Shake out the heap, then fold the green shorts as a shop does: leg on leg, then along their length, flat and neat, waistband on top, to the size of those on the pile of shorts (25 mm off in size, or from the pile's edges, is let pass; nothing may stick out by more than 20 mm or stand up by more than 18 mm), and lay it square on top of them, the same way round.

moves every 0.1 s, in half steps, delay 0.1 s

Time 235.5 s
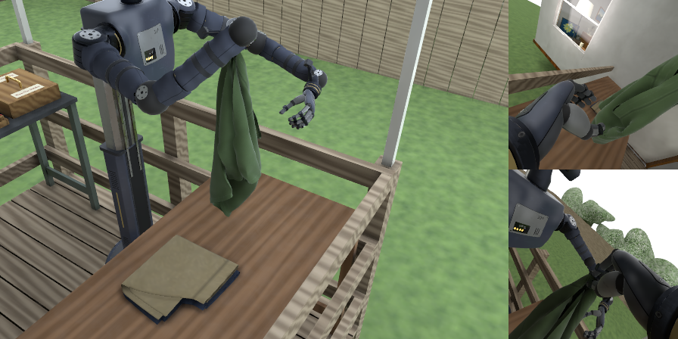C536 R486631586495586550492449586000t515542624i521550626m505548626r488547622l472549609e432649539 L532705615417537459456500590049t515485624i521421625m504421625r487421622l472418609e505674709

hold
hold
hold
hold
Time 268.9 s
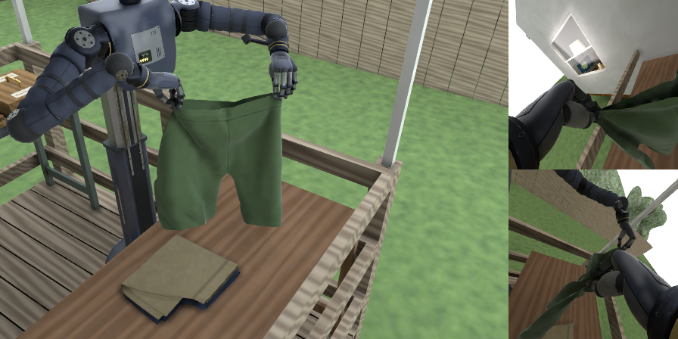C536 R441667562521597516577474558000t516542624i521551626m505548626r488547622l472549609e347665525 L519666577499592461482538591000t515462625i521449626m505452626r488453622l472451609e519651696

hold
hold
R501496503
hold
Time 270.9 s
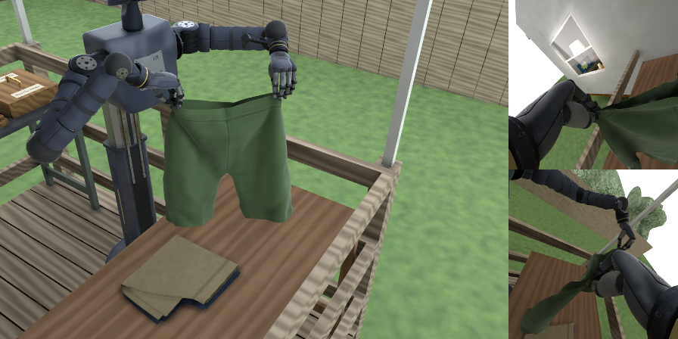C536 R441666562521597515577474558000t516542624i521551626m505548626r488547622l472549609e359680520 L519666577499592461482538591000t515461625i521449626m505452626r488453622l472451609e520665691

Re515516497 Le499516493
R500498500e513512498 L501498503e500514496
Re508512497 Le503512495
hold
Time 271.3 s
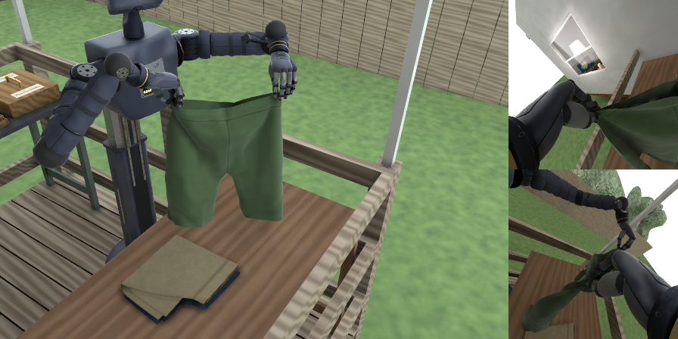C536 R441666562521597516577474558000t516542624i521551626m505548626r488547622l472549609e363682520 L519667578499592461482538591000t515461625i521449626m505452626r488453622l472451609e520668689

R499498502e503504499 Le501504498
hold
hold
hold
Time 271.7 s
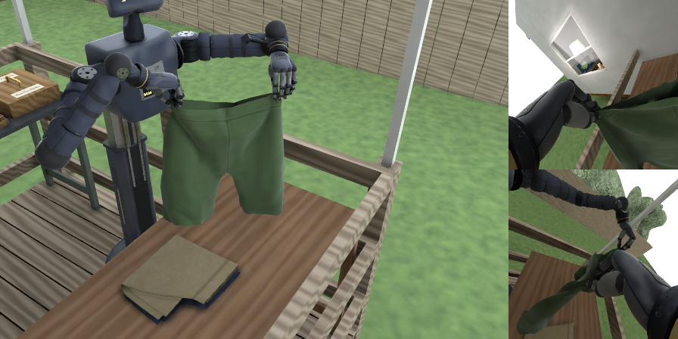C536 R441666562521597516577474558000t516542624i521551626m505548626r488547622l472549609e363683519 L519666578499592461483538591000t515461625i521449626m505452626r488453622l472451609e520668689

hold
hold
hold
hold
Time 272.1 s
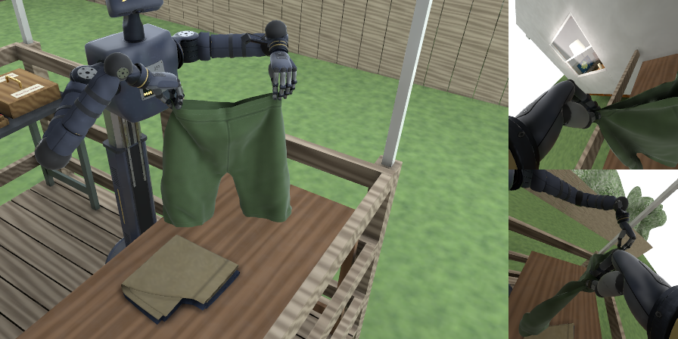C536 R441666562521597515577474558000t516542624i521551626m505548626r488547622l472549609e363683520 L519666578499592461482538591000t515461625i521449626m505452626r488453622l472451609e520668689

hold
hold
hold
hold
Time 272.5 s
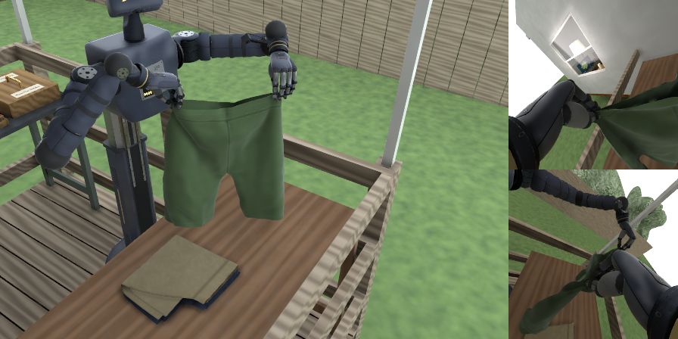C536 R441667562521597515577474558000t516542624i521551626m505548626r488547622l472549609e363683519 L519667578499592461482538591000t515461625i521449626m505452626r488453622l472451609e520668689

hold
hold
hold
hold
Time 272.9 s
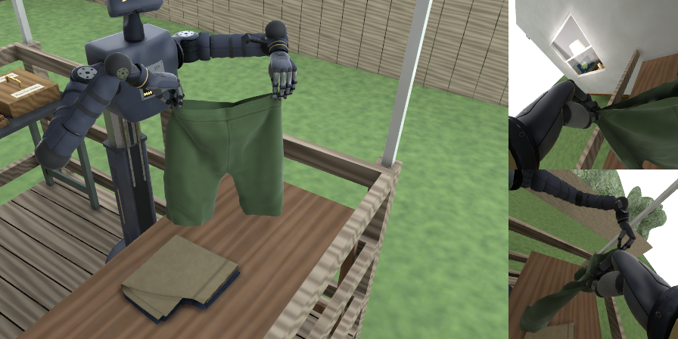C536 R441667562521597515577474558000t516542624i521551626m505548626r488547622l472549609e363683519 L519667578499592461482538591000t515461625i521449626m505452626r488453622l472451609e520668689

hold
hold
hold
hold
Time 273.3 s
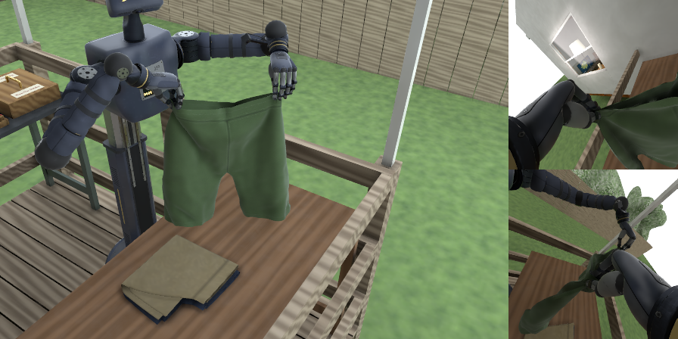C536 R441667562521597515577474558000t516542624i521551626m505548626r488547622l472549609e363683520 L519667578499592461482538591000t515461625i521449626m505452626r488453622l472451609e520668689

hold
hold
hold
hold
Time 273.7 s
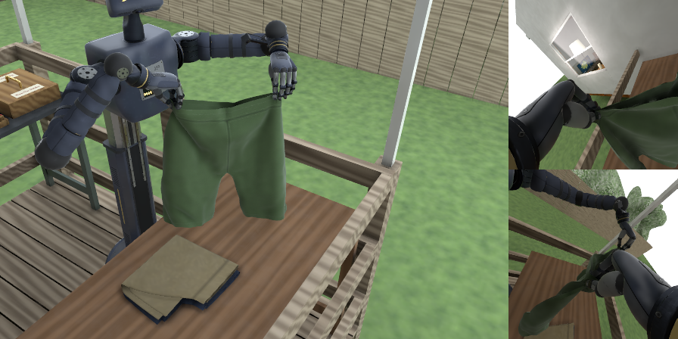C536 R441667562521597515577474558000t516542624i521551626m505548626r488547622l472549609e363683520 L519667578499592461482538591000t515461625i521449626m505452626r488453622l472451609e520668689

hold
hold
hold
hold
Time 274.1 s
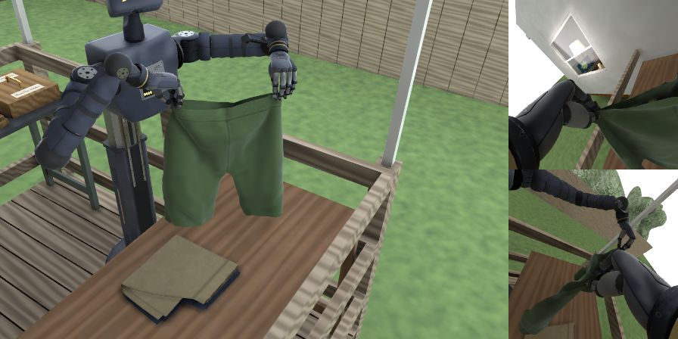C536 R441667562521597515577474558000t516542624i521551626m505548626r488547622l472549609e363683520 L519667578499592461482538591000t515461625i521449626m505452626r488453622l472451609e520668689

hold
hold
hold
hold
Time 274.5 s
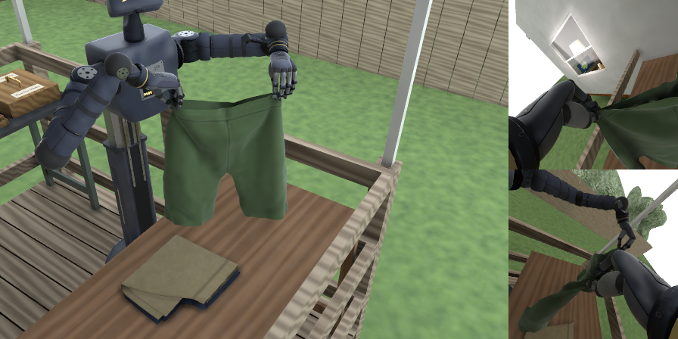C536 R441667562521597515577474558000t516542624i521551626m505548626r488547622l472549609e363683520 L519667578499592461482538591000t515461625i521449626m505452626r488453622l472451609e520668689

hold
hold
hold
hold
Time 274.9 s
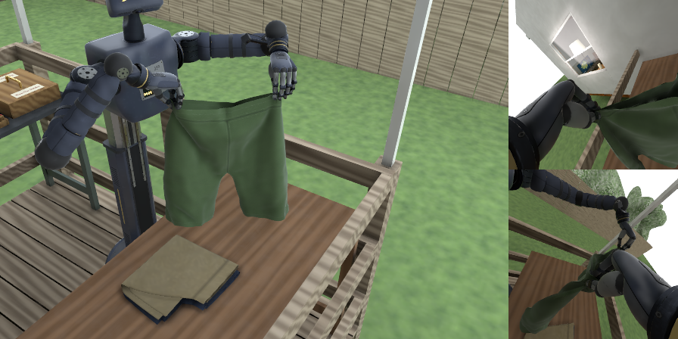C536 R441667562521597515577474558000t516542624i521551626m505548626r488547622l472549609e363683520 L519667578499592461482538591000t515461625i521449626m505452626r488453622l472451609e520668689

hold
hold
hold
hold
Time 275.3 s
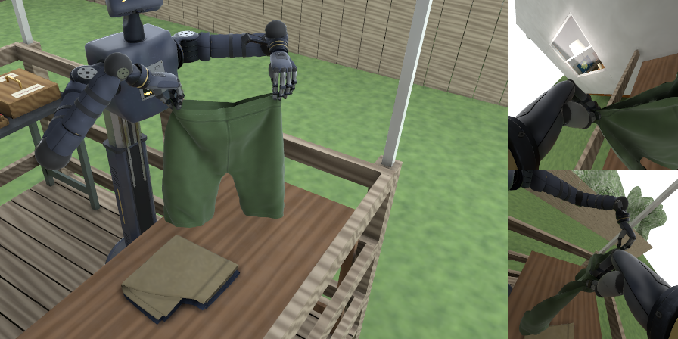C536 R441667562521597515577474558000t516542624i521551626m505548626r488547622l472549609e363683520 L519667578499592461482538591000t515461625i521449626m505452626r488453622l472451609e520668689

hold
hold
hold
hold
